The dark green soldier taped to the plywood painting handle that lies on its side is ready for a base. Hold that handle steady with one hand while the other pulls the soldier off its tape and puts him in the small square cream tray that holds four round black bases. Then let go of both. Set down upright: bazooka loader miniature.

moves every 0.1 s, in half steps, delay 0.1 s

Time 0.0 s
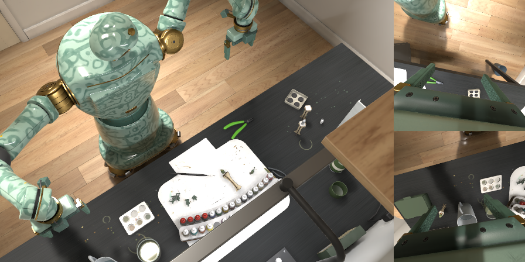C563 R401746301500600500582500558110e347720340 L538753470500600499582500558110e496690529

hold
L500500502
L500506504498498502500e506510506
R500498502 L502514506496494502500e515524517
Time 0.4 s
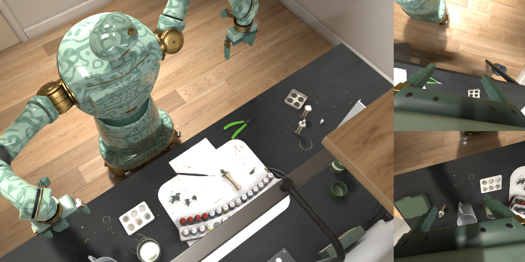C563 R401746301500600500582500558110e347720340 L538753470500600499582500558110e496690529

L504524506496492504500e524540526
L504534506494490506500e536556530
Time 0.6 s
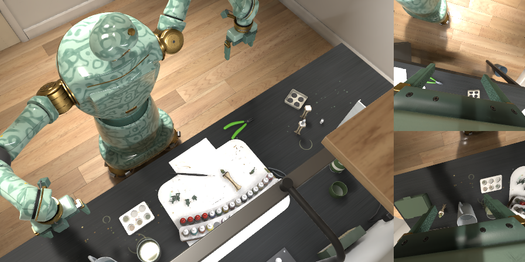C563 R401746301500600500582500558110e347720340 L538754471499600498580502559110e497692531

L504546500493490508500e544572531
L503552490493490508500e554584526
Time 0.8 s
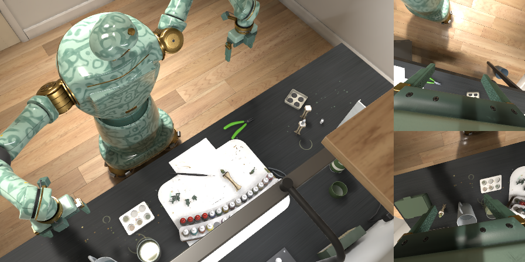C563 R401746301500600500582500558110e347720340 L539758471497600496578505562110e501698534

L504558476493490508500e563596516
L501558460492492503500e568604502
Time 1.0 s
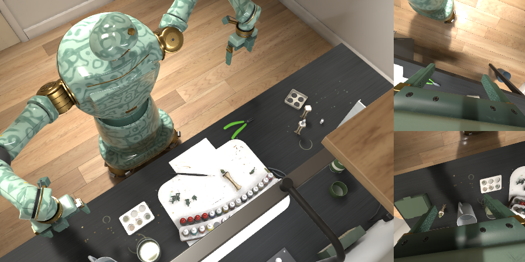C563 R401745301500600500582500558110e347720340 L539764470494600493576509565110e506707537

L498556444494496502500e573604483
L495550426494500498500e579602461
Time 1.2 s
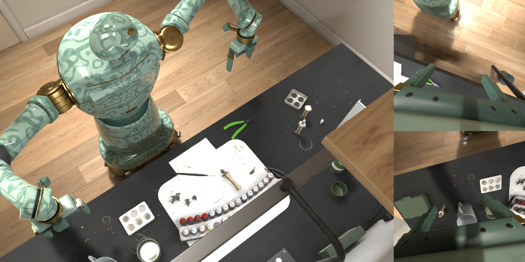C563 R401745301500600500582500558110e347720340 L539770466492599490573513567110e514718538

L492538411495502492500e578590441
L488524403493502488500e573576427
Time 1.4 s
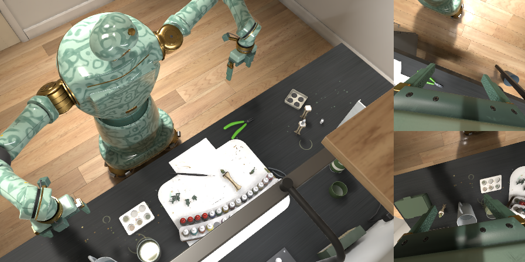C563 R401745301500600500582500558110e347720340 L539776458493599488573514567110e522730534

L485510397491502483500
L483498397491504479500e558546408
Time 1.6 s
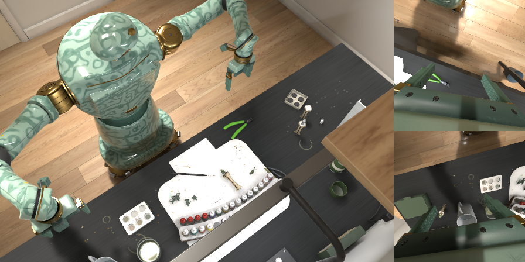C563 R401745301500600500582500558110e347720340 L538779447497599486574512566110e531738526

L478488400489504477500e548526407
L476478410487504477500e536510412
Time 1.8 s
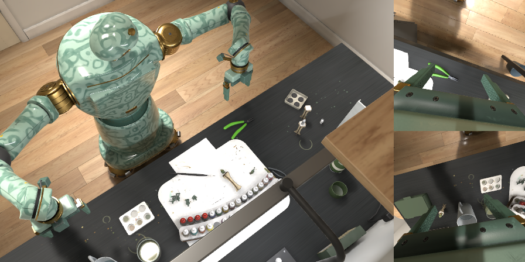C563 R401746301500600500582500558110e347719340 L536779436504598483576508564110e537743516

R498500500 L477474424487504479500e525500421
L478474438489504481500e518494435
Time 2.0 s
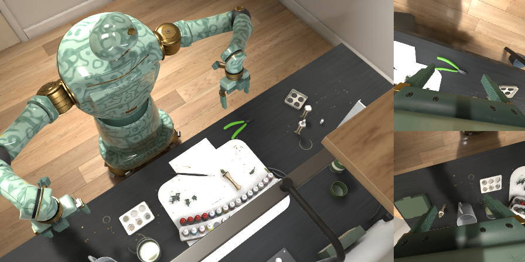C563 R401746301500600500582500558110e347720340 L534776426513597479578504563110e541745506

L483478455491502485500
L488484471493502491500
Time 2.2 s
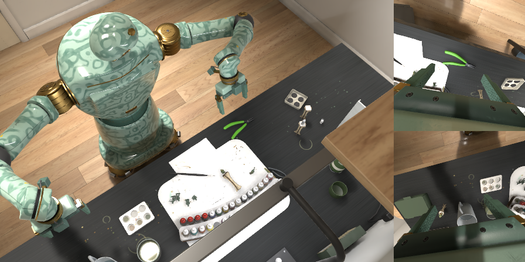C563 R401746301500600500582500558110e347720340 L531774419519595475579500562110e544744498

L493492488496500496500
L498496496
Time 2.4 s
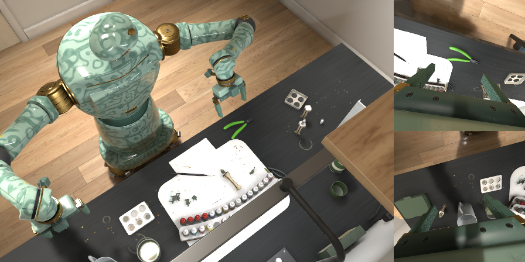C563 R401746301500600500582500558110e347720340 L530772415523593472579499561110e544744494

hold
hold
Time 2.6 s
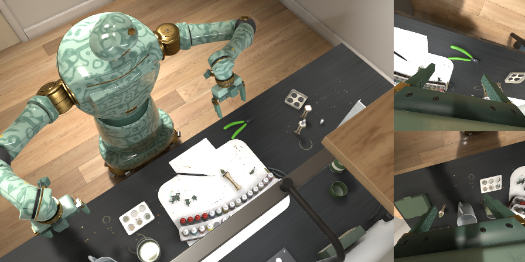C563 R401746301500600500582500558110e347720340 L530772415524593472579499562110e545743493

hold
hold
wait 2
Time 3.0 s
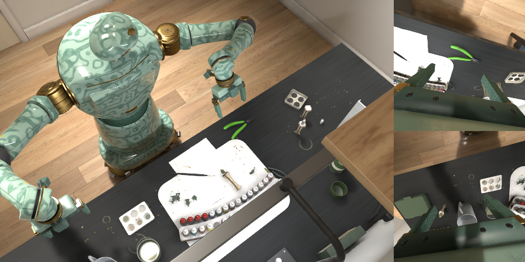C563 R401746301500600500582500558110e347720340 L530772415524593472579499562110e545743493

L498498504
hold
hold
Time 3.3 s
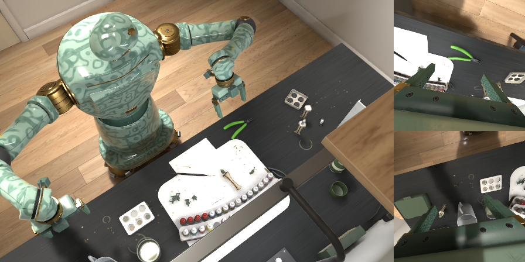C563 R401746301500600500582500558110e347720340 L530772415524593472579499562110e545743494

hold
R525508512500482496482 L499502488498500498483
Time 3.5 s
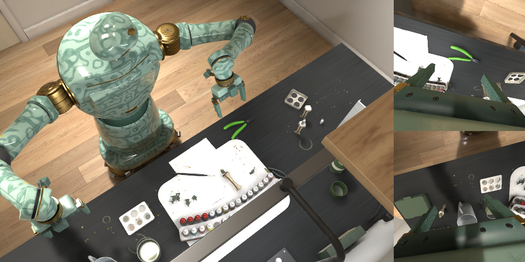C563 R401746301500600500582500558110e347720340 L529772415524593472579499562110e545743494

R553518522501460490463 L496506476496500498465
R580530529501442486500 L494512464494500496500
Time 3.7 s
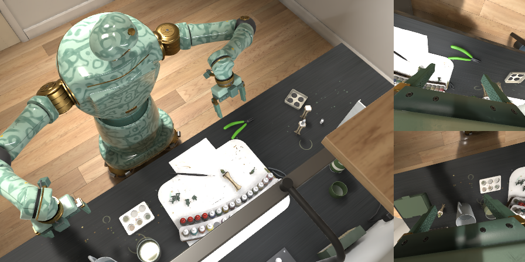C563 R403746302501600500579499562109e347720339 L529772414524593471579499562102e545744493

R598536536501428484477 L493514455492500495483
R608538539499422482500 L491514453492500495500
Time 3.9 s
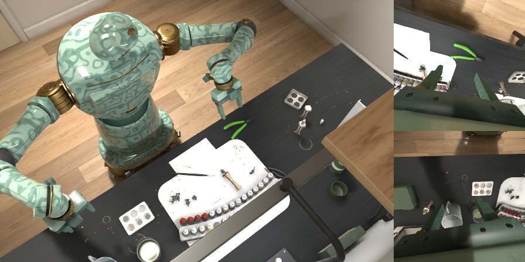C563 R411750305506600501564495577073e350723338 L529773410526592470579499562075e545745489

R610538541495420478482 L491514451492498493482
R608538541493420478500 L491512451492498493500
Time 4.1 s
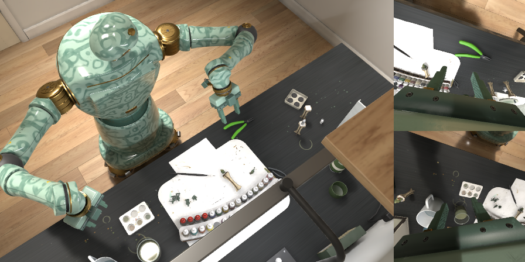C563 R423754309511599504538492592054e356726336 L528775405527590467579499562058e546746485

R608538539489422477500 L491512453492500493500
R610538541488422475500 L491512453490500493500
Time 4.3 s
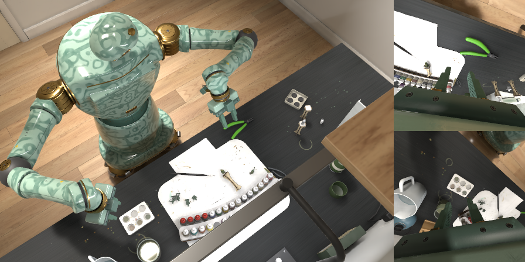C563 R435758313518598506508492599036e361730334 L527776399530589465578499563040e546747479

R610540541486422473500 L491512451490498493500
R608540541484424473500 L491512451492498493500
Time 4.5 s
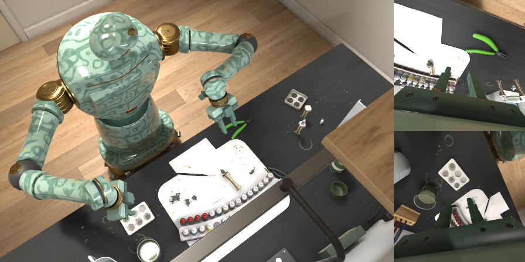C563 R447763318524597508478497598036e368733333 L526778394532587462578499563040e545749475

R608538541480424473500 L491512451492500493500
R610536539476426472500 L491514453490500495500
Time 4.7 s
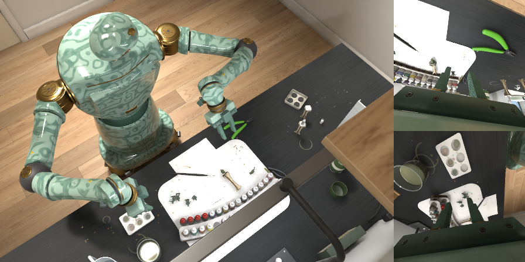C563 R458767322531595511452506587036e374737333 L526779388534585460577499563040e545751470

R610536539474426472500 L491514453490500495500
R608538539472428470500 L491514453492500493500
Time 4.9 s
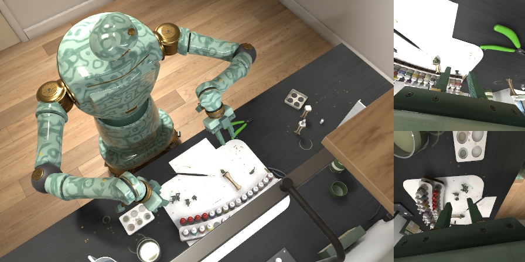C563 R470771327537592512430519569036e381741334 L525781383536583458577499563040e544753465

R606538539470430470500 L491514453492500493500
R608538539468430470500 L491514453490498493500
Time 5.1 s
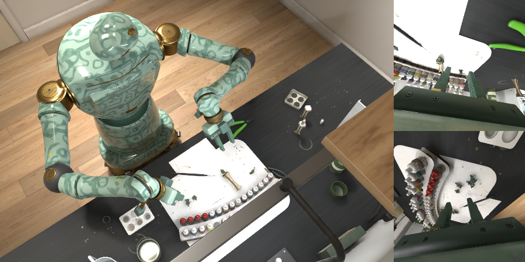C563 R482775331543589514417532546036e389744335 L524783378537581456577499564040e542755461

R610536539466432468500 L493516453490498493500
R608536539462434467500 L491518455492500495500
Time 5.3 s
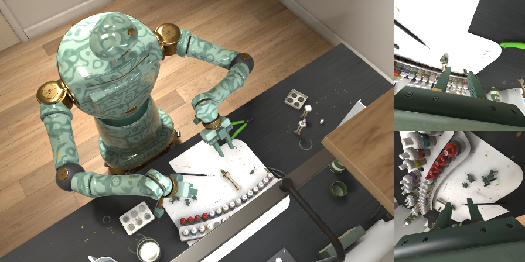C563 R494780336548586517413545519036e397748338 L523784372540579453577499564040e541757457

R606536537460436467500 L491518455492500495500
R590530532466448472500 L492514463494500496500
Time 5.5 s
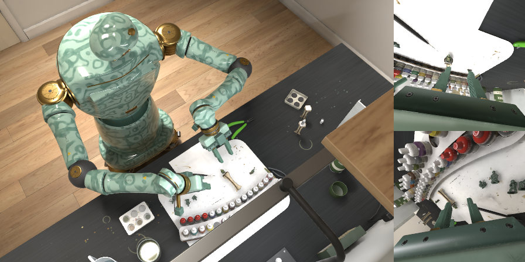C563 R505784340554582519418556490036e405751342 L522786367541577451577500564040e539760453

R571524525472460476500 L494512472494500496500
R547514517479472483500 L495506482
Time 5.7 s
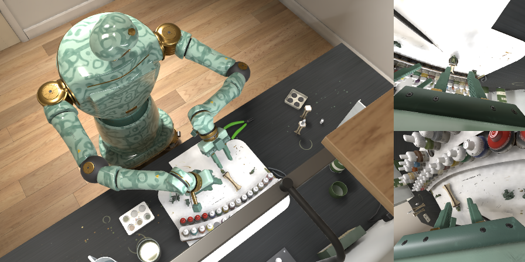C563 R516788344558579521429562467036e413753347 L522788363543575450576500564040e537761450

R529508510485482489500 L497504490496500498500
R514502505
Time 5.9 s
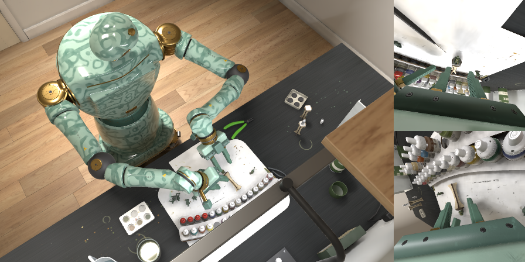C563 R521790346561576521437563454036e417755350 L521789360544574449576500565040e536763448

hold
R500498500
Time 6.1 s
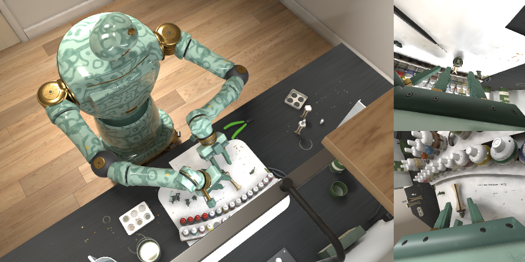C563 R523790347562576521440563450036e418755351 L521790360544573448576500564040e536763448

hold
R502500500500500500494 L498500500500500500497
